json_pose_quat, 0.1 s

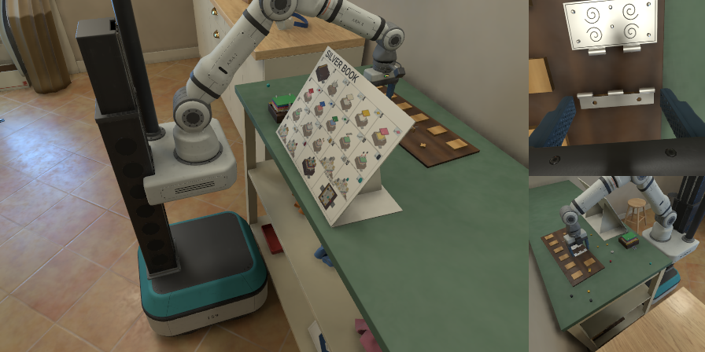R 669 -78 884, 0 -1 -100, -100 -8 0, 88. Base. Camera -38 -1033 1506, 23 73 -64, 95 -31 -1
{"arm": {"position": [0.669, -0.078, 0.884], "rotation": [0.004, 0.736, -0.677, 0.004], "gripper": 0.088}, "base": [0.000, 0.000, 0.000]}

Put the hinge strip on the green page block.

{"arm": {"position": [0.670, -0.079, 0.876], "rotation": [0.004, 0.734, -0.679, 0.004]}}
